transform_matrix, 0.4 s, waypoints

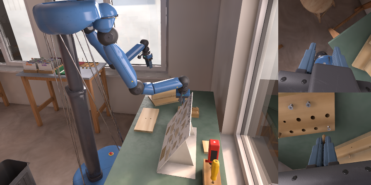R 578 -251 877, 24 31 -92, -80 61 0, 6. L 592 261 1003, 20 2 -98, 3 -100 -1, 39. Base. Camera -265 -1304 1648, 38 81 -46, 89 -45 -6
right matrix: -0.558 -0.795 0.237 0.578 -0.733 0.607 0.309 -0.251 -0.389 -0.001 -0.921 0.877; gripper: 0.006
left matrix: 0.979 0.032 0.203 0.592 0.029 -0.999 0.020 0.261 0.203 -0.014 -0.979 1.003; gripper: 0.039
base: 0.000 0.000 0.000

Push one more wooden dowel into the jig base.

right matrix: -0.266 -0.958 0.109 0.541 -0.881 0.288 0.377 -0.111 -0.392 0.004 -0.920 0.889; gripper: 0.000
left matrix: 0.979 0.032 0.203 0.593 0.029 -0.999 0.020 0.262 0.204 -0.013 -0.979 1.003
